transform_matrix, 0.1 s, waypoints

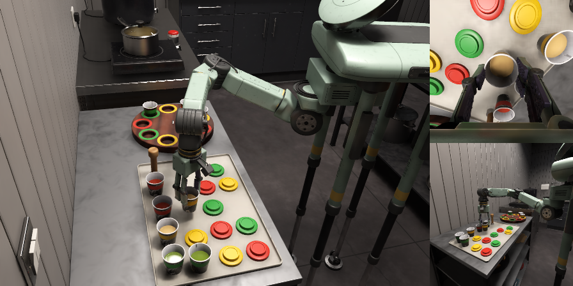R 634 292 903, 0 0 -100, 73 69 0, 50. Base. Camera 626 1120 1657, -6 -82 -57, -100 4 5
matrix: -0.685 0.729 0.000 0.634 0.729 0.685 0.002 0.292 0.001 0.002 -1.000 0.903; gripper: 0.050
base: 0.000 0.000 0.000

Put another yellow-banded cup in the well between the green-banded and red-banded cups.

matrix: -0.616 0.788 0.001 0.640 0.788 0.616 0.002 0.258 0.001 0.002 -1.000 0.935; gripper: 0.046
